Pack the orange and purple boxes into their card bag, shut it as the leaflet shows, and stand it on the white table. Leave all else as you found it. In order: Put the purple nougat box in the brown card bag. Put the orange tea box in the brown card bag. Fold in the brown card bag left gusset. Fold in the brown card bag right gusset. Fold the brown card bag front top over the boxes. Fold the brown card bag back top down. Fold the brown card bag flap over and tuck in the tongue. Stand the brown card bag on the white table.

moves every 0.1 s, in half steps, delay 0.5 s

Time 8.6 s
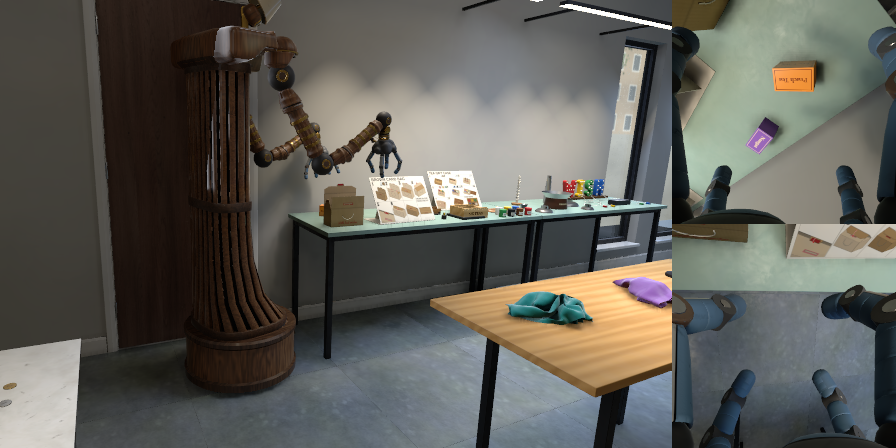C511 R573548887509595529596499473104t500438679i561500679m500561679r438500679e489537825 L486565982522597489410515458195t500610679i610500679m500390679r390500679e401539924

B493458539
B492453544
B492449548
B492445552
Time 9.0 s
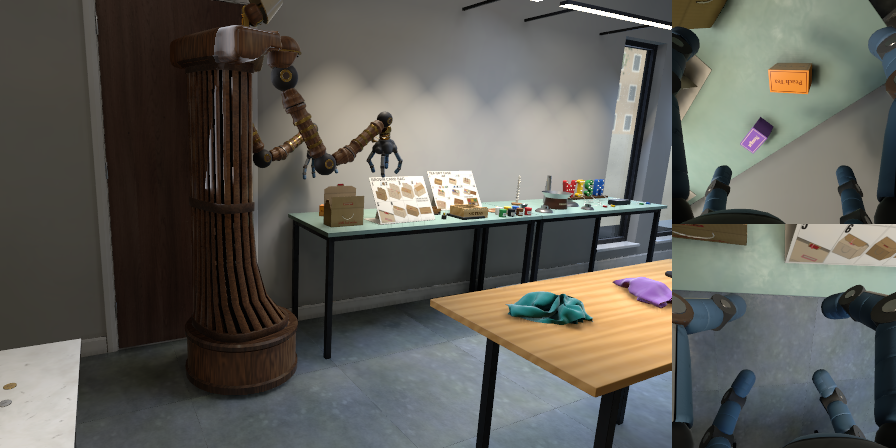C511 R574548890507595529597499478104t500438679i562500679m500561679r438500679e493537824 L483565981522597490413515454195t500610679i610500679m500390679r390500679e401539919

B491442554
B491439557
B491437558
B491436559
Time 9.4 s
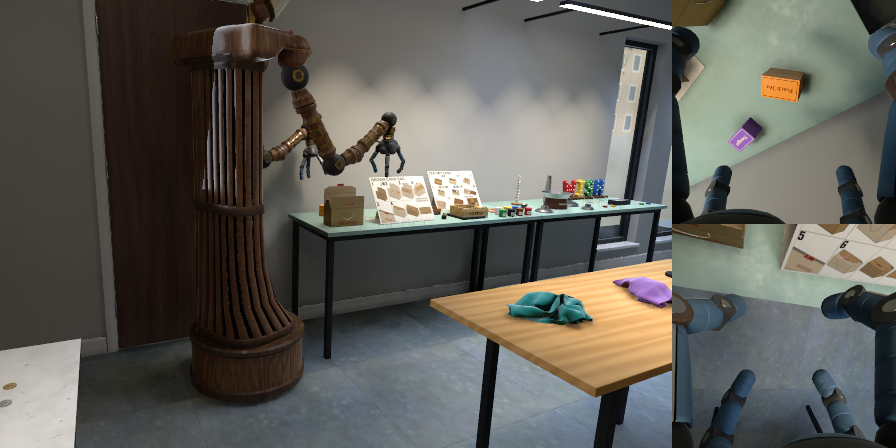C511 R578548896504595530599499489104t500438679i562500679m500561679r438500679e505537822 L477565976523597492418515444195t500610679i610500679m500390679r390500679e402539905

B490436560
B491436560
B491437559
B491439557
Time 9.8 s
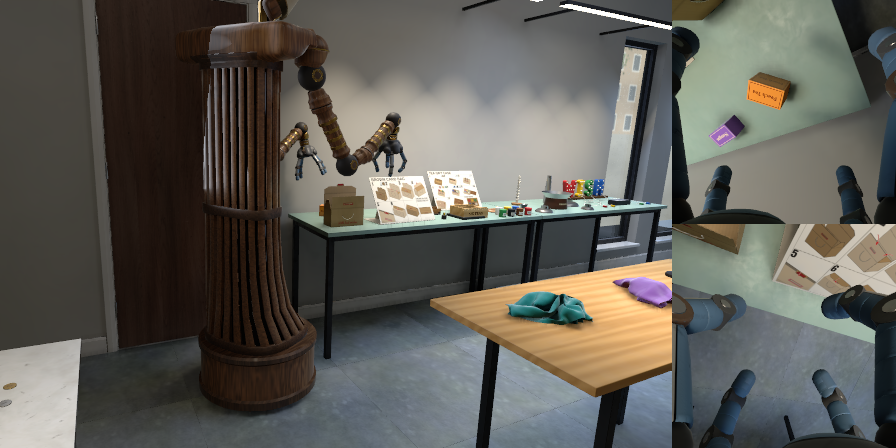C511 R581548906499595530600499506104t500438679i562500679m500561679r438500679e522537821 L469565968524597496429515432195t500610679i610500679m500390679r390500679e407539887

B491442554
B492445551
B492449548
B492453544
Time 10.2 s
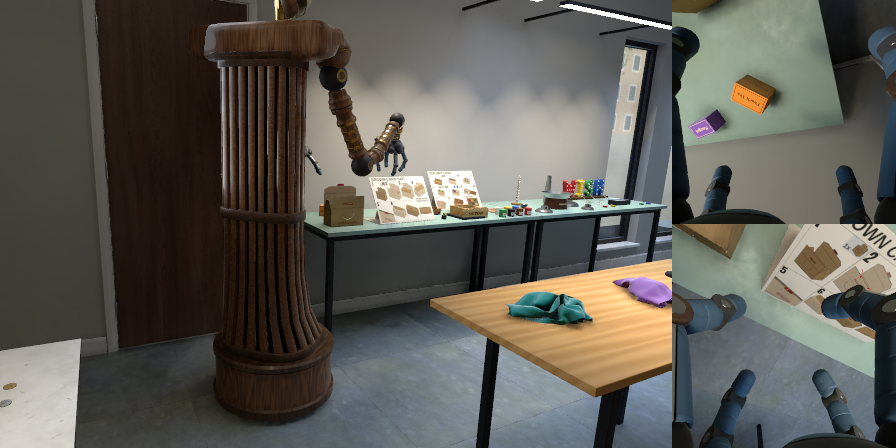C511 R584548918493595529597499524104t500438679i562500679m500561679r438500679e540537824 L462565959525597501442515420195t500610679i610500679m500390679r390500679e415539867

B493458539
B494463534
B495469529
R497498499 B495476523
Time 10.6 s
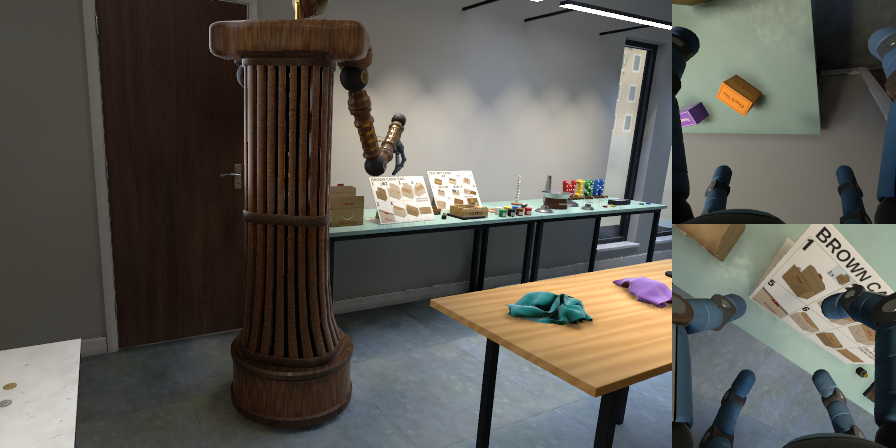C511 R584548929489595528592500539104t500438679i562500679m500561679r438500679e557537829 L457565949524597505456515411195t500610679i610500679m500390679r390500679e426539851

B496482517
B498489511
B499495505
B500496503
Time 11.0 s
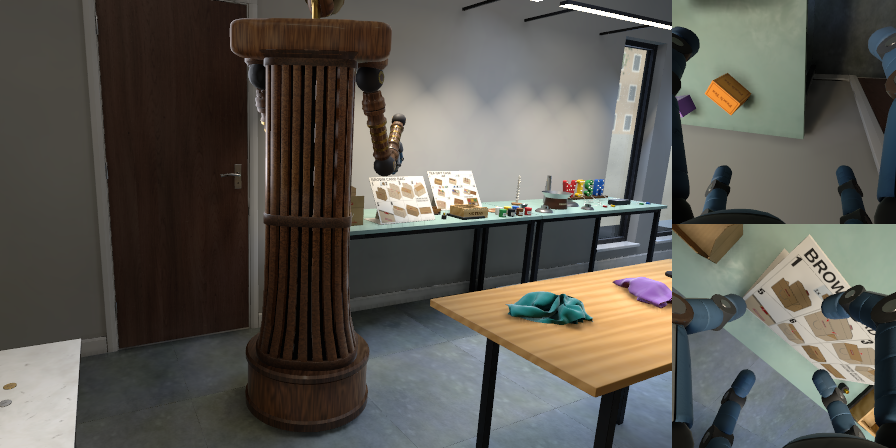C511 R583548937485595526586500550104t500438679i562500679m500561679r438500679e568537834 L454565941523597508467515407195t500610679i610500679m500390679r390500679e436539840

B500492507
B500486513
B499479519
B499472524
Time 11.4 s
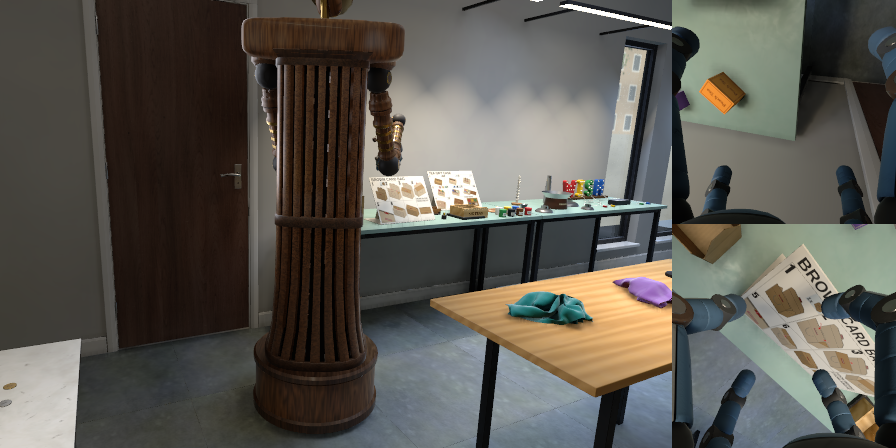C511 R582548941484595525584500555104t500438679i562500679m500561679r438500679e573537837 L453565938523597509473515405195t500610679i610500679m500390679r390500679e440539836

B498467529
B499462534
B499457539
B499453543
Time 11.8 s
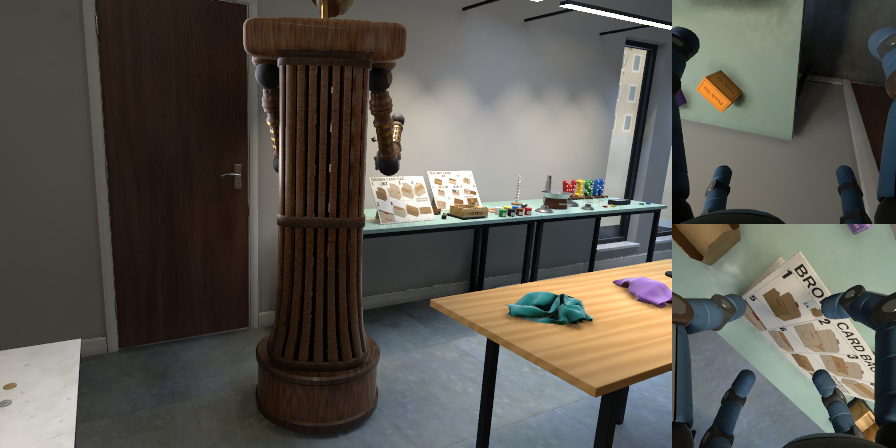C511 R580548943484595525582499557104t500438679i562500679m500561679r438500679e574537839 L452565937523597509475515404195t500610679i610500679m500390679r390500679e442539835

B499449546
B500445549
B500442552
B499440554
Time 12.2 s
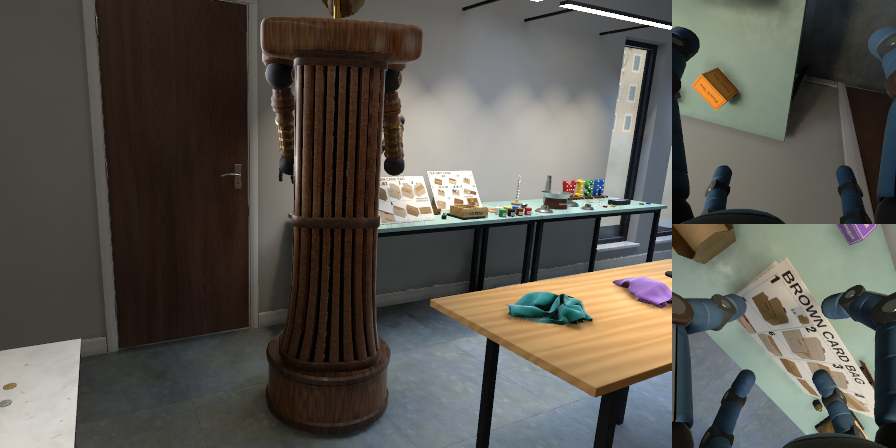C511 R580548950481595524577499564104t500438679i562500679m500561679r438500679e582537846 L452565933522597511483515403195t500610679i610500679m500390679r390500679e451539830

B499438555
L500498498 B500436556
B500436557
B500437558
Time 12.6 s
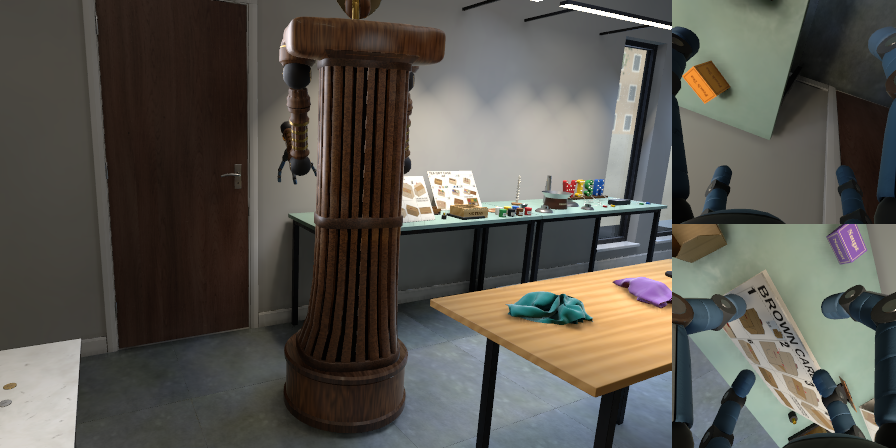C511 R576548961478595521568499574104t500438679i562500679m500561679r438500679e593537859 L452565927520597514497515401195t500610679i610500679m500390679r390500679e465539825

B500437557
B500438555
B499441553
B499444551
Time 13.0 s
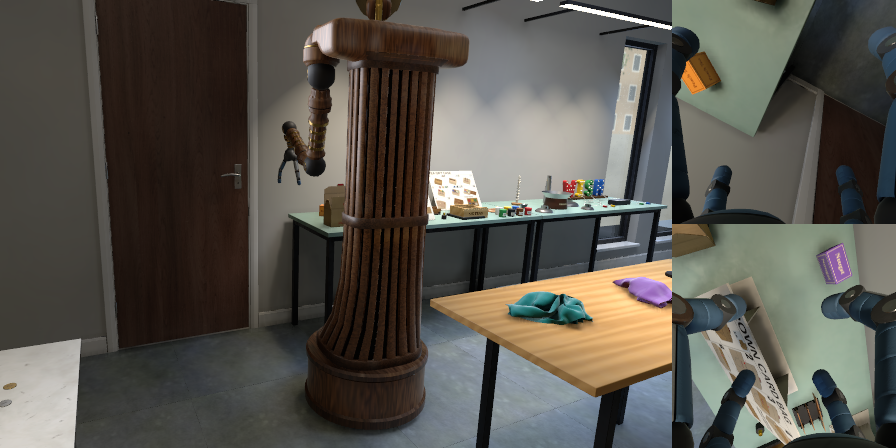C511 R570548974475595517554499584104t500438679i562500679m500561679r438500679e604537876 L454565920517597518513515402195t500610679i610500679m500390679r390500679e483539822

B499447548
B499450545
B499454541
B499459537
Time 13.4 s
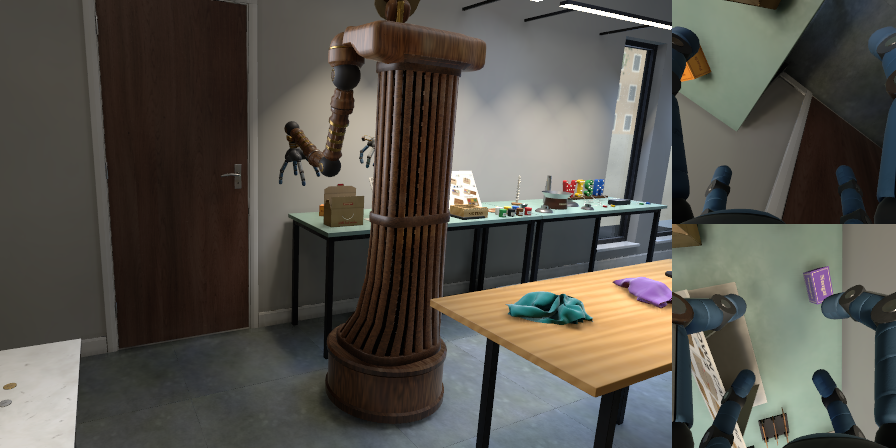C511 R561548987473595512539499592104t500438679i562500679m500561679r438500679e611537896 L456565913514597520530515406195t500610679i610500679m500390679r390500679e502539821

B499465532
B499470527
B499475522
B499482517
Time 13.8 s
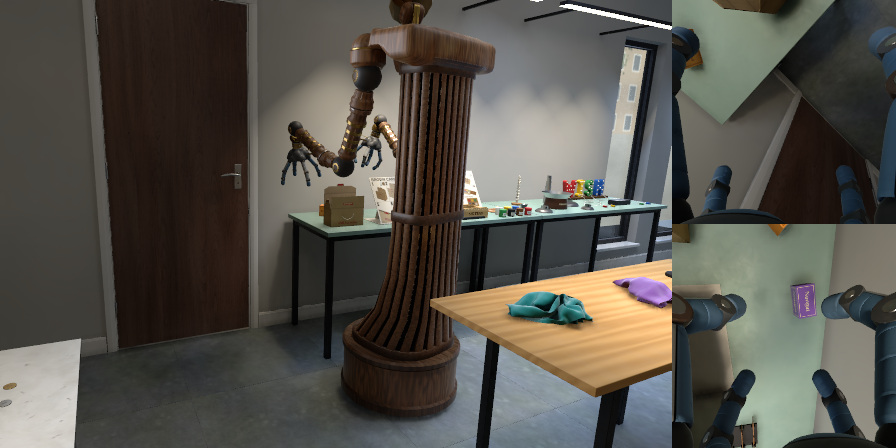C511 R552548996471595508525500597104t500438679i562500679m500561679r438500679e615537913 L459565907511597522543515411195t500610679i610500679m500390679r390500679e518539823

B500488511
hold
hold
hold
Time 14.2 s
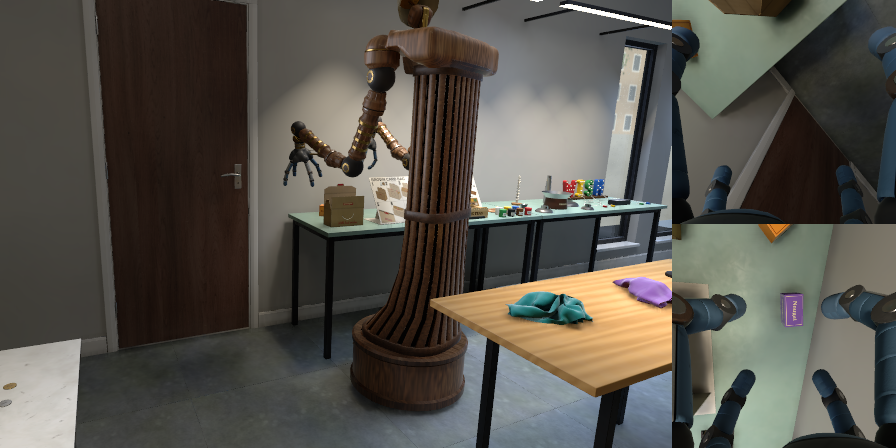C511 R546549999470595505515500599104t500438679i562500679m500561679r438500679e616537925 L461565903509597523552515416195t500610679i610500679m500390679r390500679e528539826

hold
hold
hold
R494524504499500497500 L498502504501512498500
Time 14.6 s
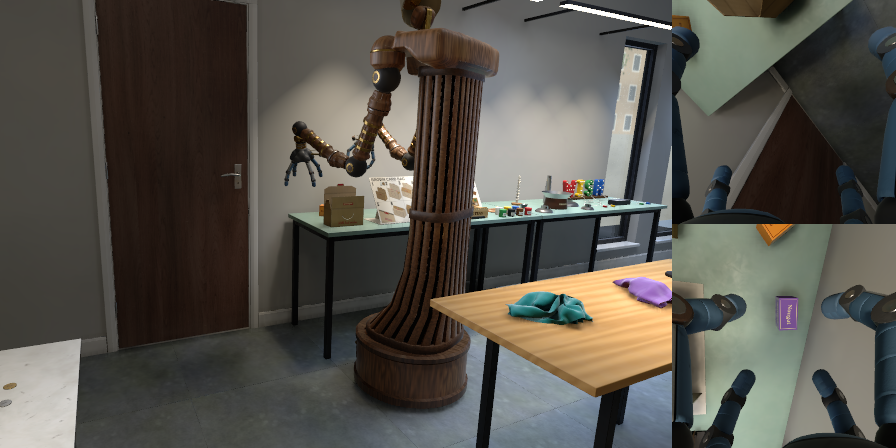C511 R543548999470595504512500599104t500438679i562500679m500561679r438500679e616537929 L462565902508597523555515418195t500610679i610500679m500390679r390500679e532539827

R488548508498500495500 L495504506502526495500e468488503
R484562510497500492500 L492506507503530493500e451488491
R481570513497502492500 L493504506504528495500e449490481
R478580514498502490500 L497502501506526496500e455492479
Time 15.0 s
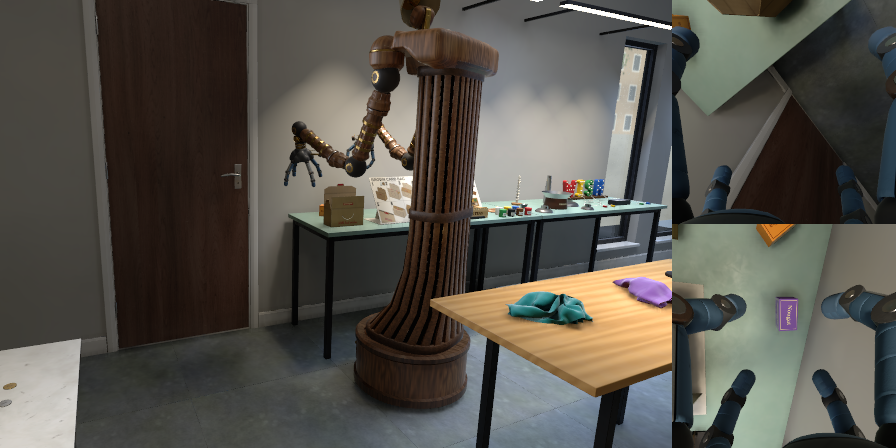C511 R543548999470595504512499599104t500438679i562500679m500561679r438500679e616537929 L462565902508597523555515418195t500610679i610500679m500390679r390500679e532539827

R479586517498502490500 L499498497506528496500e458490481
R479586517498502490500 L500498496508530497500e458490481
R479586517498500490500 L502498492509534495500e456490476
R479588517498500490500 L501496487511538496500e455488473
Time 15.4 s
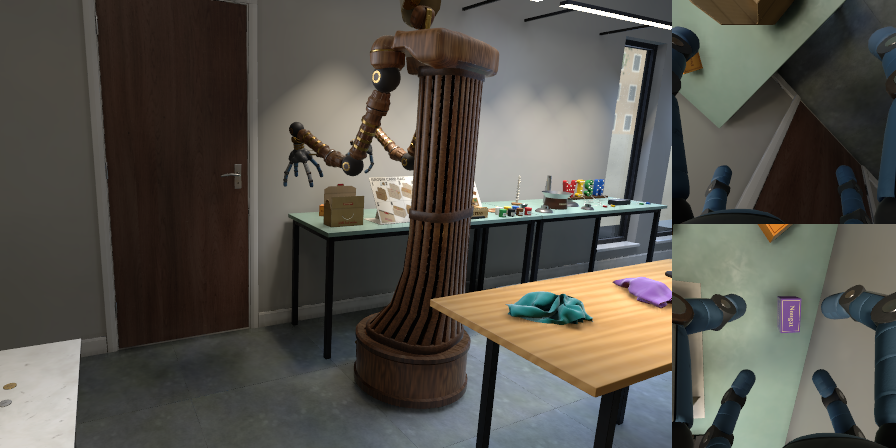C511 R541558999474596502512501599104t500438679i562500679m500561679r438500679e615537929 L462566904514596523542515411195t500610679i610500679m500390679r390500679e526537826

R479588517497502492500 L501492483514544498500e456488467
R477586516497502492500 L502490477518548499500e458490461
R478586519498502490500 L506488468520552500500e465492457
R481580518500502491500 L508486464521552503500e470494455
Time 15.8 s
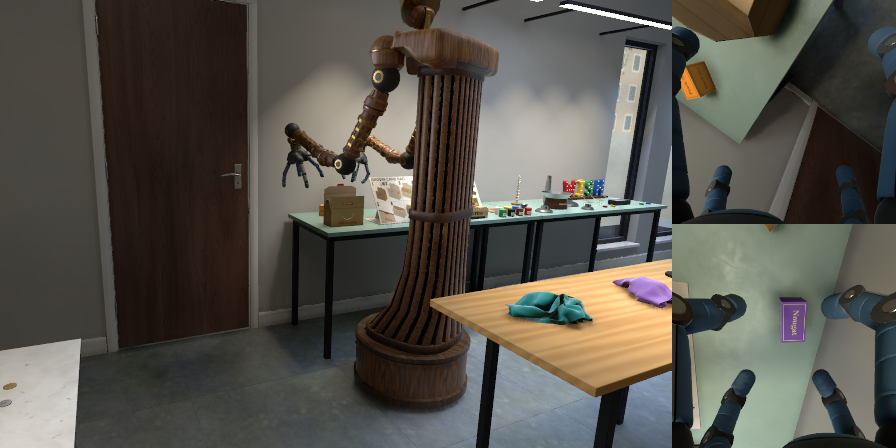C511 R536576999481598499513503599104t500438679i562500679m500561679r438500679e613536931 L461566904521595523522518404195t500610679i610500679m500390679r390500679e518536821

R488548508500500496500 L506490477514532502500e478494472
L502496490504510500500
R501496498
hold
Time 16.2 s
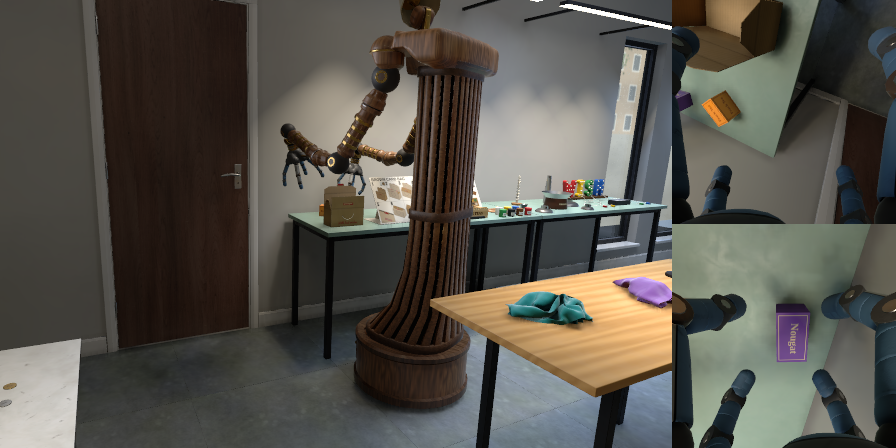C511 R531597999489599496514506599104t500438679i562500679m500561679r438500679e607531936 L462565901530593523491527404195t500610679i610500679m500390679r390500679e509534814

hold
hold
R499516497t500502500i499500500m500499500r501500500
R499532497t500505499i494500499m500494499r506500499
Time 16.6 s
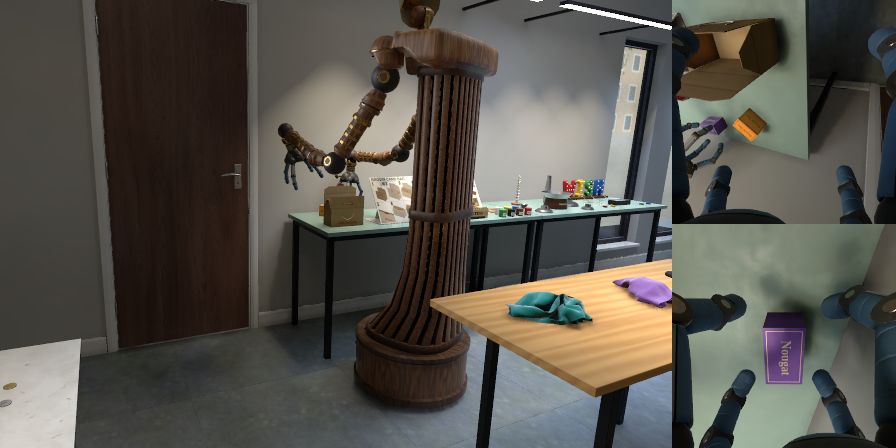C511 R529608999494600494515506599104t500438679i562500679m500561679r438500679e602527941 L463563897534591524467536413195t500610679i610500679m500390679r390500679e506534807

R501538498t500503500i498500500m500498500r502500500
R501532498502502501500t500503500i497500500m500497500r503500500
R501520498t500505499i493500499m500493499r507500499
Rt500501500i499500500m500499500r501500500
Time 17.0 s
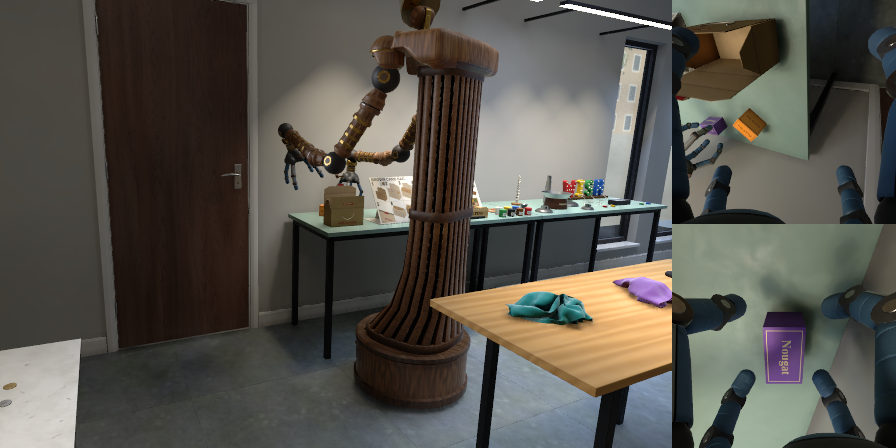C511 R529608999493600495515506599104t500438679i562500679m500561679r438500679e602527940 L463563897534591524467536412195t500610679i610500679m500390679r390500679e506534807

Rt500499500
Rt500502501i499500501m500499501r501500501
Rt500509500i492500500m500492500r508500500
Rt500501500i498500500m500498500r502500500
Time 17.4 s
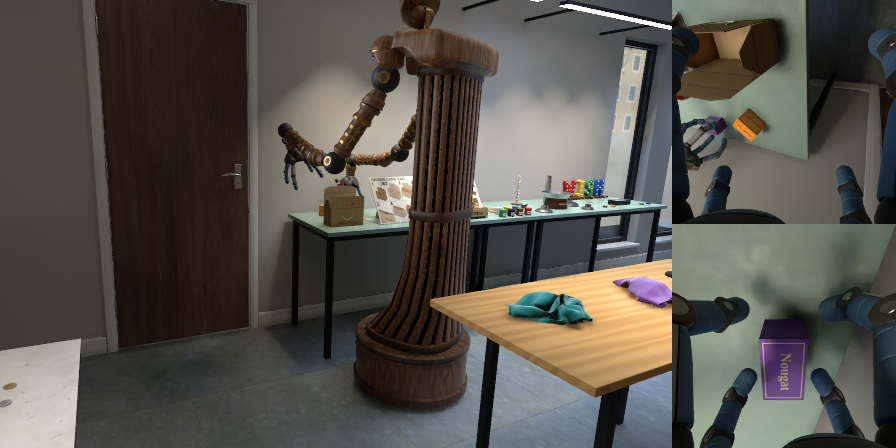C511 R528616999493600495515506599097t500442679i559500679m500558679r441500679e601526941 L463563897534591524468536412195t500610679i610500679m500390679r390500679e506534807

Rt500505499i493500499m500493499r507500499
Rt500504500i497500500m500497500r503500500
Rt500505500i496500500m500496500r504500500
Rt500504500i496500500m500496500r499500500
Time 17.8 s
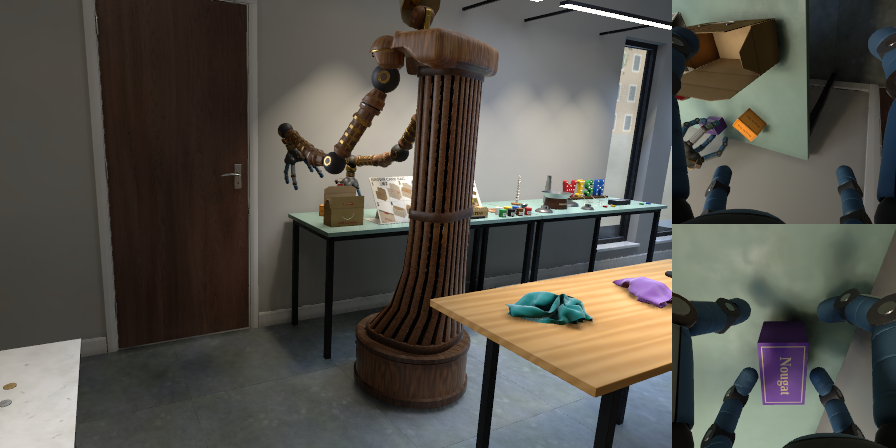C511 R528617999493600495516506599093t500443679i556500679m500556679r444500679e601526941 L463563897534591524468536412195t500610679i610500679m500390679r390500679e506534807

Rt500501500i498500500m500498500r502500500
Rt500504498i495500498m500494498r507500498
Rt500506498i491500497m500490497r512500497
Rt500506498i491500497m499490497r512501497
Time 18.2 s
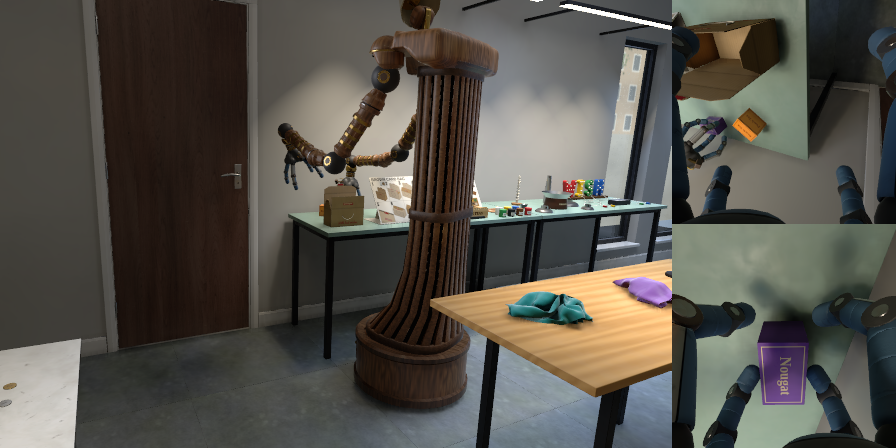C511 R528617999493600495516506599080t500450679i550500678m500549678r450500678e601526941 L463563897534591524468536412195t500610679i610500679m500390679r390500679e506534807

Rt500505499i492500498m498489497r511502497
hold
Rt500495502i507500503m497502501r499503501
Rm495503502r498505502
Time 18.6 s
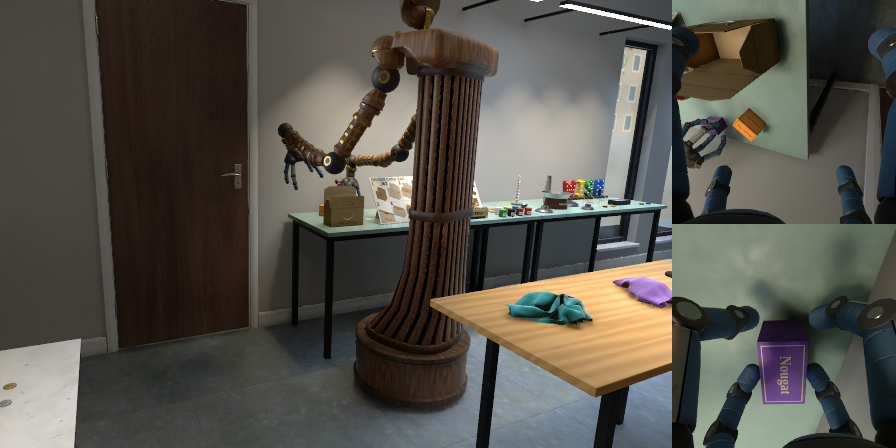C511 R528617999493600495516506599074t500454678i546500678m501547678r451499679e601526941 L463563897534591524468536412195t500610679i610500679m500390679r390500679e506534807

Ri508500503r498505502
Rm495501501r499505501
Rr501504500 L503498499500502500500
Rm496499500 L502498495504522506500e480490495
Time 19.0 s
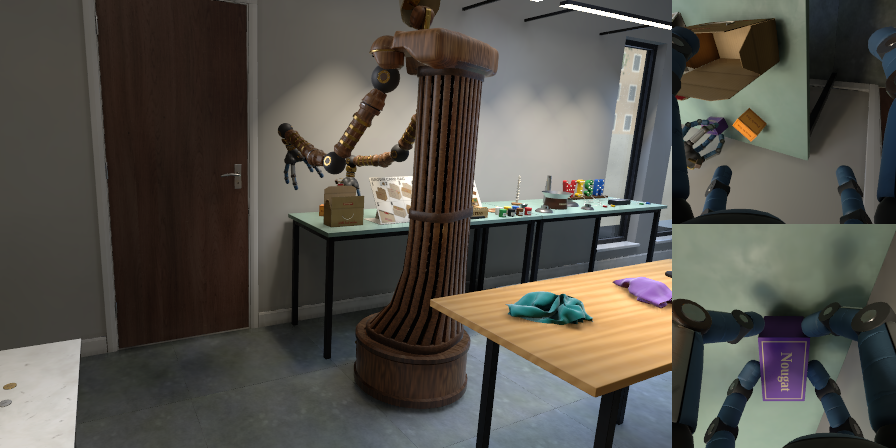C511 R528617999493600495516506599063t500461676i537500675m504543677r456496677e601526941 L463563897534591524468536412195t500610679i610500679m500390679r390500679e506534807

Rm497498499 L501498489507548514500e465482486
Rm497497499r503503499 L505496476510560518500e462482472
Rm497496499 L510492463514564517500e475490458
Rr504503498 L513494453520564518500e496504452
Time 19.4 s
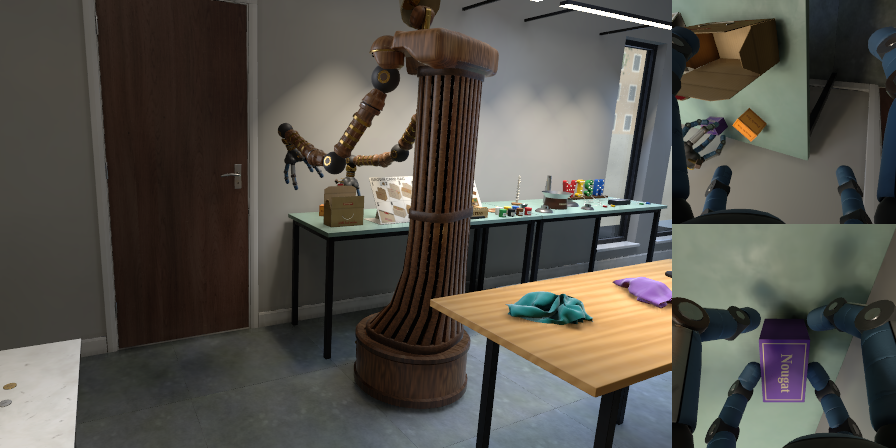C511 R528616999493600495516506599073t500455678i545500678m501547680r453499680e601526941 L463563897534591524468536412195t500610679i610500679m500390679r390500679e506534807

Rm497495499 L514500451525562518500e517516453
R502488496 L511514457527558519500e532522455
R501474498m497494499r505503499 L506528463529556522500
R500444500r506503499 L498548475531556523500
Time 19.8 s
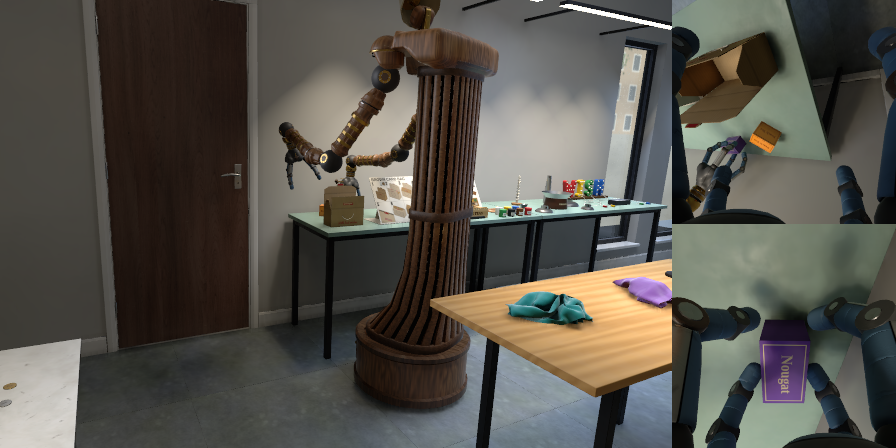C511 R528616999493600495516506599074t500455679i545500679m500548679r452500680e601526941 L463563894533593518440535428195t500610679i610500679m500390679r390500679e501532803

R501412498 L491564487533552524500
R501394494m497494498r507503498 L492550494522534519500
R499392488m497493498 L497520497509514509500
R496400470498492499500r507503498
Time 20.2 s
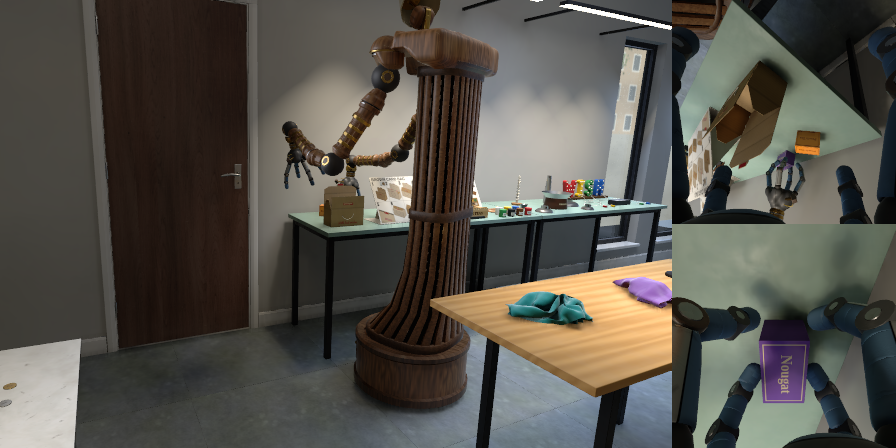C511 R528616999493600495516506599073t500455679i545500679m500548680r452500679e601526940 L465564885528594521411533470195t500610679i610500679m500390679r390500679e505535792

R495412447498482499500m497493498r507503498 L501498498
R492426426499472497500r508503498
R490440412499464497500m497493497e506514481
R490452401498462499500e508516477
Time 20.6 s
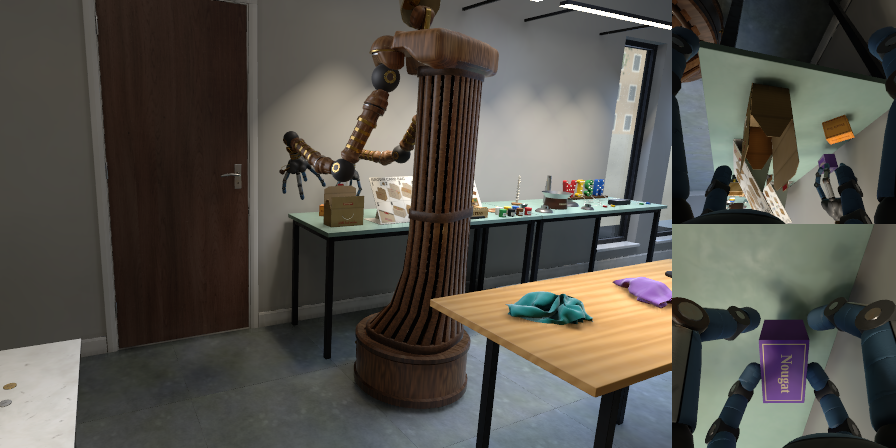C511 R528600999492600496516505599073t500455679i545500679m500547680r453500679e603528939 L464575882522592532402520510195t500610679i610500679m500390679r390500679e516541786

R490460401498462499500m496493497
R492468417499468497500m496493498
R493476438498476499500r508505497e511500505
R493480448498482499500m495493498e529490533
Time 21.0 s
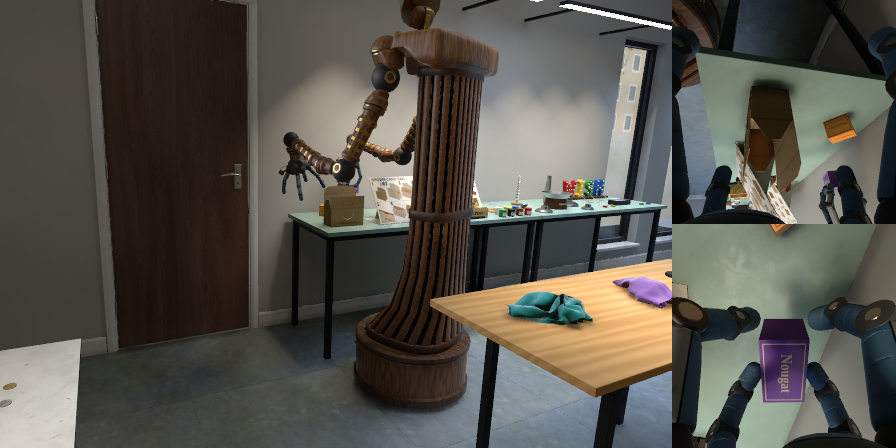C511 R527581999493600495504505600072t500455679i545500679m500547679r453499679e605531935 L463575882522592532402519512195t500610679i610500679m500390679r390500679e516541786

R497480453498482499500e534486546
R497478444498478499500e535482549
R495474429498474499500r507506498e533478553
R494470418498472499500e527474552
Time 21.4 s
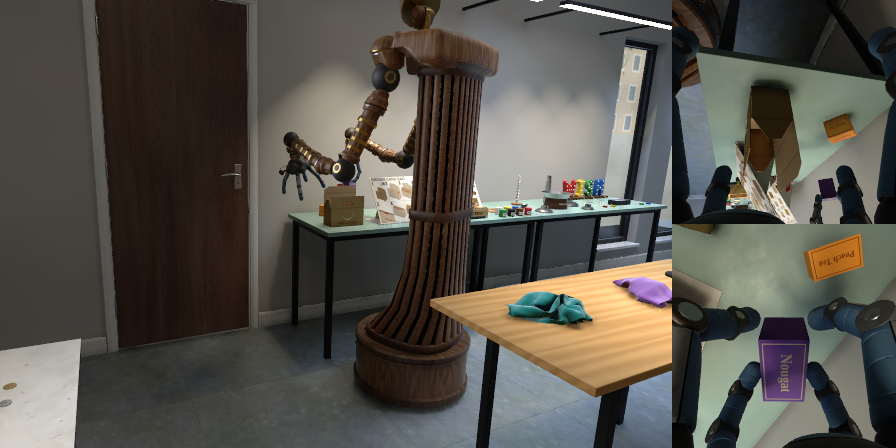C511 R525572985495600494477505597071t500455679i545500679m501545678r454499679e607535929 L464575882522592532402519511195t500610679i610500679m500390679r390500679e516541786

R493466409497468501500m494493498e518470552
R492464402497464501500e508466550
R493464400496462498500m494492498r507506498e494464546
R491462399496462498500e483462547
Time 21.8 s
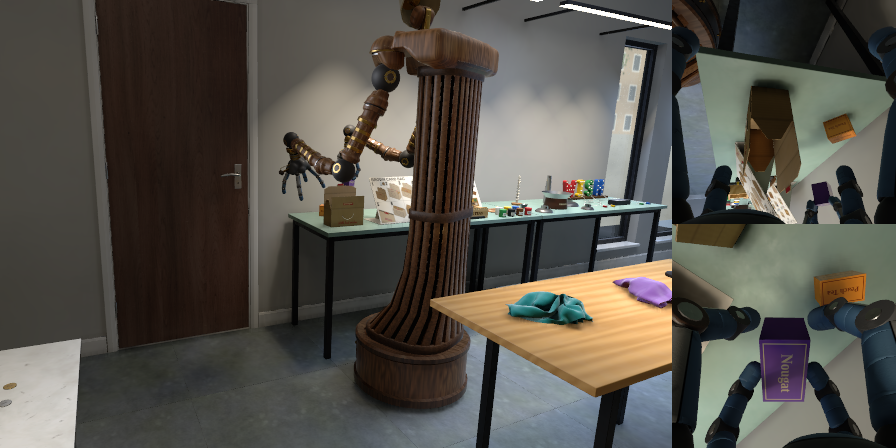C511 R524568974496600494463505593071t500455679i545500679m501546679r455499679e615534936 L463575882522592532402519511195t500610679i610500679m500390679r390500679e516541786

R489462398498462499500m494492498r508507498e476450557
R489462398498462499500e467436566
R492462397498462499500m493492498e458422569
R492464397496460498500e447410568
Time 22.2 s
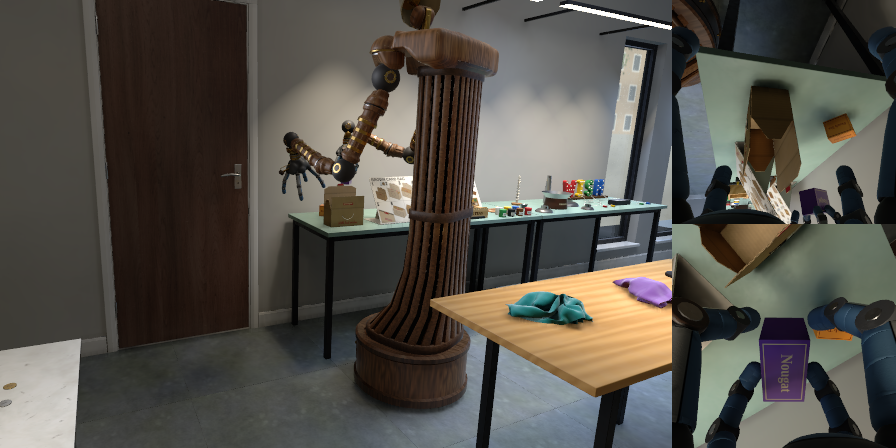C511 R522561955498600493442504582071t500455679i545500679m501546679r455499679e620528945 L463575882522592532402519511195t500610679i610500679m500390679r390500679e516541786

R492468402496456498500e436400563
R491482408497456501500m494491497e432400552
R493516424497472501500m494490497r509506497e449438525
R496540446e473488496
